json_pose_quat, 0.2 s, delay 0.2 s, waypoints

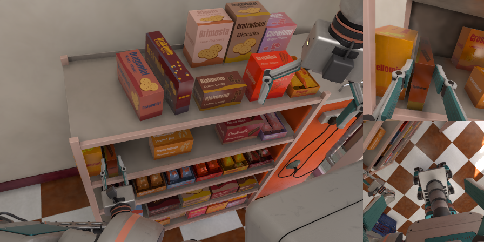R 416 48 595, 0 0 -100, 0 -100 0, 144. L 421 504 106, 81 58 -8, 59 -81 -1, 42. Camera -32 196 998, 63 12 -77, 31 -94 11
{"right": {"position": [0.416, 0.048, 0.595], "rotation": [0.000, -1.000, 0.000, 0.001], "gripper": 0.144}, "left": {"position": [0.421, 0.504, 0.106], "rotation": [0.211, -0.699, -0.224, -0.645], "gripper": 0.042}}

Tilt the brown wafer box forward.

{"right": {"rotation": [0.000, -1.000, 0.000, 0.000]}, "left": {"position": [0.420, 0.504, 0.106], "rotation": [0.211, -0.700, -0.224, -0.645], "gripper": 0.033}}
